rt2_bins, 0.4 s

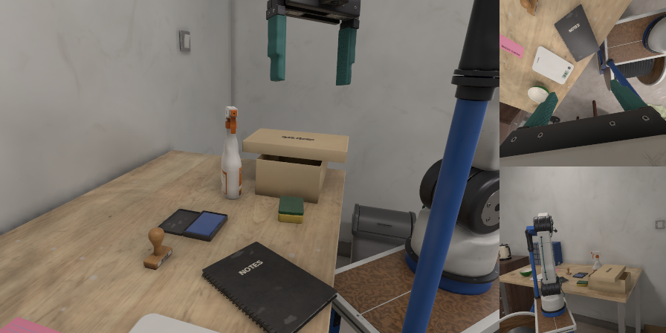R 260 375 382, -16 7 -98, 0 -100 -7, 99. Camera -82 641 402, 84 -43 -34, -45 -89 2

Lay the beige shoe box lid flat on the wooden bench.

0 176 75 121 163 151 128 49
